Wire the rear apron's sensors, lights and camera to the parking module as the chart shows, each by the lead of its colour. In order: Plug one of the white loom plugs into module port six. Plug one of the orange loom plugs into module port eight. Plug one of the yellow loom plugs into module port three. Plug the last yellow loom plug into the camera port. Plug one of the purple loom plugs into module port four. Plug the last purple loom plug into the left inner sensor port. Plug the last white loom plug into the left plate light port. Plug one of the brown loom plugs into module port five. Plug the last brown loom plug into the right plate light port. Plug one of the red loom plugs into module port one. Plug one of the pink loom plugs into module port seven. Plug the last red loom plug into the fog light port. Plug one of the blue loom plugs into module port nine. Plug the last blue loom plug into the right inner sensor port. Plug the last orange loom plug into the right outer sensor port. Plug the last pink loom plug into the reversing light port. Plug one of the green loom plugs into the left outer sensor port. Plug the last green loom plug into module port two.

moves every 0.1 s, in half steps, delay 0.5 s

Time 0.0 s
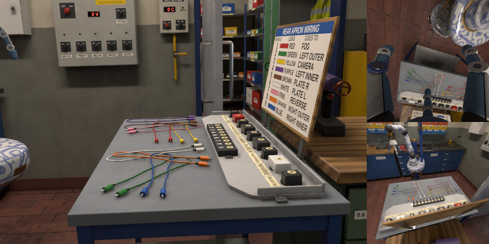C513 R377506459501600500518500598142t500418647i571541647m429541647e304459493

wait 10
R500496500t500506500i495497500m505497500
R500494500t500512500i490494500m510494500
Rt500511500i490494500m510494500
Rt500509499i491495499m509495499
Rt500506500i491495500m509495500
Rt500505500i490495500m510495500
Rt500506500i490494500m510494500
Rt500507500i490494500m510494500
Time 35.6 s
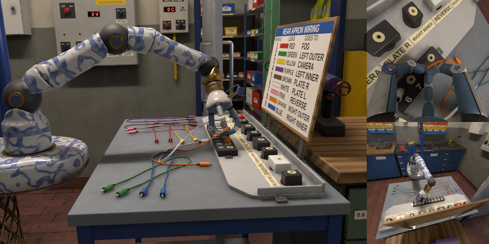C513 R533574515519582446406498465002t500486632i506500631m495504631e448498524

R491508496
R492512494
R496516492
R497518491
R501520491
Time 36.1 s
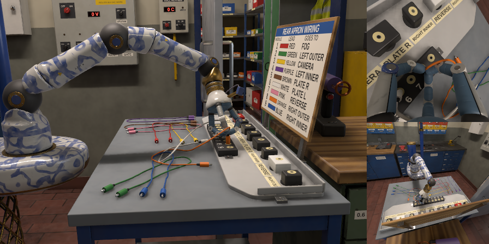C513 R533574515518582446406498465002t500486632i506500631m495504631e448497524

R503522495
R503522499
R499522502
R493520500
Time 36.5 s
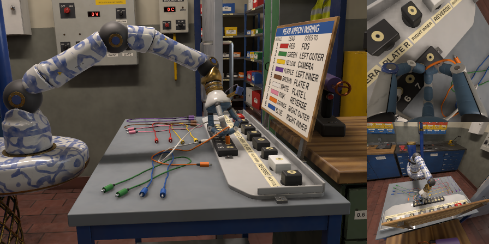C513 R533574515519582446407498465002t500485632i506500631m495504632e448497524

R491520496
R493520495
R497520493
hold
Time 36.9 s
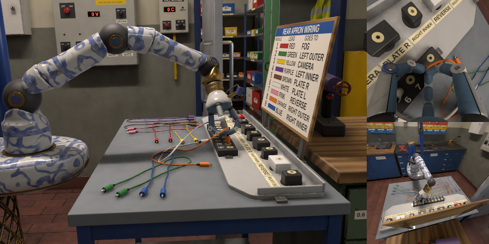C513 R533574515519582446406498465002t500485632i506500631m495504631e448498524

hold
R498510496t500510495i486495492m509494492
R498498496t500509496i488496494m507495494
R498494496t500507497i490497495m505496495
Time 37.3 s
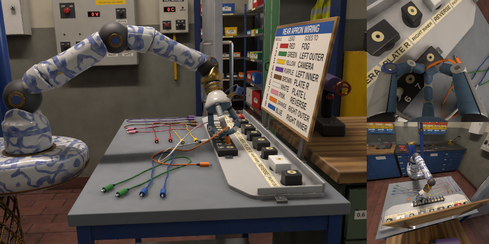C513 R533574515519582446406499465002t500485632i506500631m495504631e448497524

R498494496i491498495m505496495
Rt500504497i496501497m501499497
Rt500499499i505506500m494503499
Rt500495500i512509501m490506500
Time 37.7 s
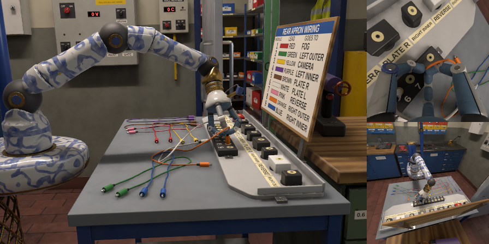C513 R533574515518582446406498465001t500485632i505500631m495504632e448497524

Rt500495500i513508501m491505501
Rt500495500i512507501
Rt500498500
Ri502501500
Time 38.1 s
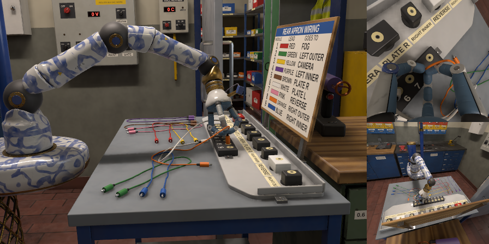C513 R533573515518582446406497465004t500485633i505502631m492505632e448497524

Rt500501500i499499500
Ri498499500
R498496503
R488480518
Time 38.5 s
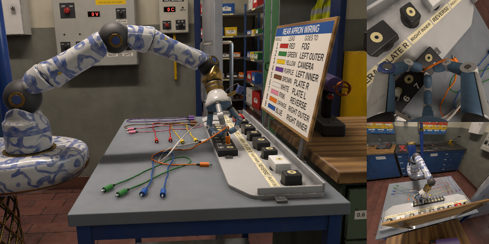C513 R533573514518582446406497465025t500479633i519511632m484509633e448497524

R473464540
R452460559
R436464573
R432474572m499501500
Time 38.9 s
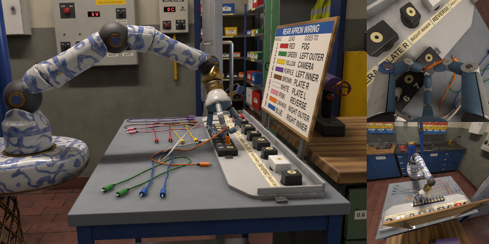C513 R533573514518582446406497465024t500480633i518510632m483510633e448497524

R440484563
R462492537
hold
hold
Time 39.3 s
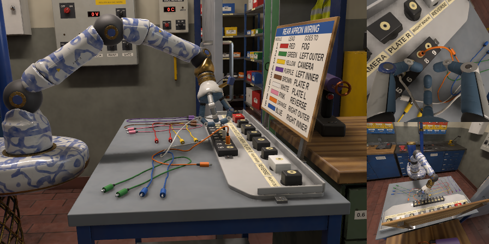C513 R523565526518582446407497464024t500480633i518510632m483510633e441488528

hold
hold
hold
R492468512
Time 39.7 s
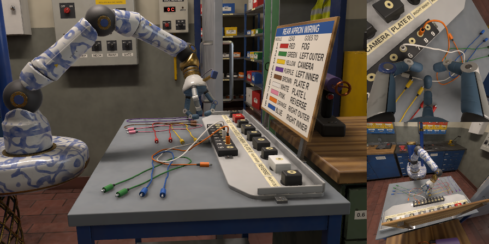C513 R514563535518582446407497465024t500480633i518510632m482510633e437484531

R484442520
R485456514
hold
hold
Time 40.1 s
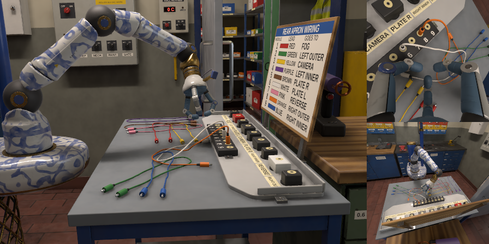C513 R515563535518582446406497465024t500480633i518510632m482510633e437484531

R500500500
hold
B500505500
B500514500
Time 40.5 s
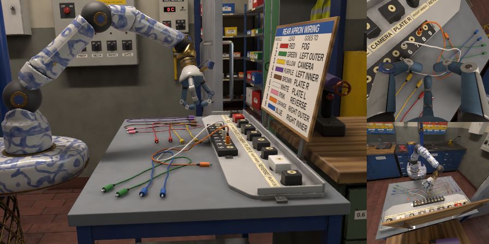C513 R512555538518582446406497465024t500480633i518510632m482510633e434481532

B499525500
B499533500
B499540500
B499544500
B499547500
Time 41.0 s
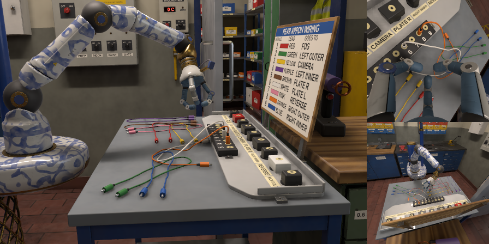C513 R512555539518583446406497465024t500480633i518510632m482510633e434481534

R500498500 B500548500
B500546499
B499542499
B499536500
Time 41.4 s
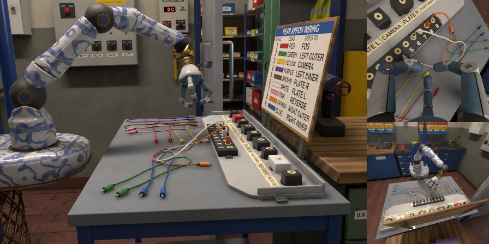C513 R511555554518582446406497465024t500480633i518510632m482510633e432481551

B499528500
B500519500
hold
hold
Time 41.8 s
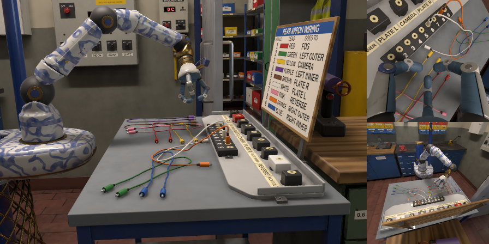C513 R510555574517582446406497465024t500480633i518510632m482510633e431481570

hold
hold
hold
hold
